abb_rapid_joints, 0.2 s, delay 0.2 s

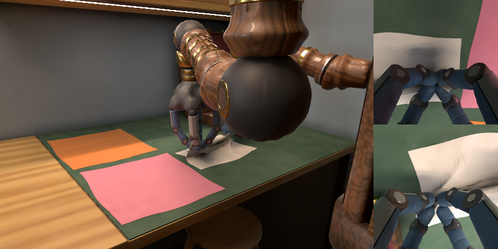R joints -19 1 2 105 6 -108 -36, 505 -85 52, -5 8 -100, 58 82 4, 11, tips 0 -15 179, 16 0 179, 0 15 179, -16 0 180. L joints 6 -9 -22 114 3 -104 -18, 439 78 43, -1 -11 -99, -82 57 -6, 5, tips 0 13 176, 10 1 174, 1 -11 174, -12 -2 175. Torso joints 528. Base. Camera -223 471 324, 85 -46 -28, -47 -88 3
T_ROB_R: MoveAbsJ [-18.8,1.0,2.0,105.2,5.7,-107.5,-36.4], vmax, fine, tool0;
T_ROB_R: g_MoveTo 10.6;
T_ROB_R: Set_thumb [0.0,-15.1,178.9];
T_ROB_R: Set_index [15.5,0.2,178.7];
T_ROB_R: Set_middle [0.2,15.1,179.1];
T_ROB_R: Set_ring [-16.4,0.3,179.9];
T_ROB_L: MoveAbsJ [5.7,-9.5,-22.4,113.7,2.9,-103.6,-17.5], vmax, fine, tool0;
T_ROB_L: g_MoveTo 5.3;
T_ROB_L: Set_thumb [0.0,13.4,175.9];
T_ROB_L: Set_index [10.3,1.3,174.1];
T_ROB_L: Set_middle [0.7,-11.4,174.5];
T_ROB_L: Set_ring [-11.7,-1.6,175.0];
Set_torso [528.2];
Set_base [0.0,0.0,0.0];

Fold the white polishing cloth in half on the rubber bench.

T_ROB_R: MoveAbsJ [-18.8,1.0,2.0,105.4,5.7,-107.8,-36.5], vmax, fine, tool0;
T_ROB_R: g_MoveTo 27.8;
T_ROB_R: Set_thumb [0.0,-24.6,178.8];
T_ROB_R: Set_index [24.7,0.2,178.7];
T_ROB_R: Set_middle [0.2,24.1,178.5];
T_ROB_R: Set_ring [-24.5,0.3,178.9];
T_ROB_L: MoveAbsJ [5.7,-9.6,-22.4,113.9,2.8,-103.7,-17.5], vmax, fine, tool0;
T_ROB_L: g_MoveTo 10.4;
T_ROB_L: Set_thumb [0.0,17.4,177.9];
T_ROB_L: Set_index [16.3,0.3,177.1];
T_ROB_L: Set_middle [-0.3,-16.4,177.5];
T_ROB_L: Set_ring [-16.7,0.4,176.9];
Set_base [-0.1,0.0,0.0];
